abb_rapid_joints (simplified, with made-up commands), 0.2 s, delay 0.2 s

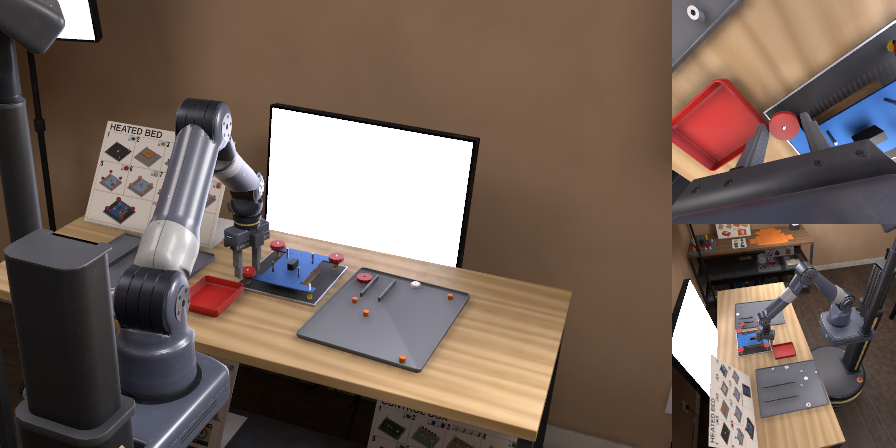R joints -9 53 74 0 53 -62, 576 84 49, 0 0 -100, 94 -33 0, 48. Torso joints 499. Base. Camera -966 -744 976, 85 33 -42, 37 -93 3
MoveAbsJ [-9.1,52.7,74.2,0.3,53.2,-61.8], v10, fine, tool0;
g_MoveTo 47.8;
Set_torso [499.0];
Set_base [0.0,0.0,0.0];

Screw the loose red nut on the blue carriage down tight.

MoveAbsJ [-9.2,52.8,73.9,0.0,53.6,-112.3], v10, fine, tool0;
Set_base [0.0,0.1,0.0];
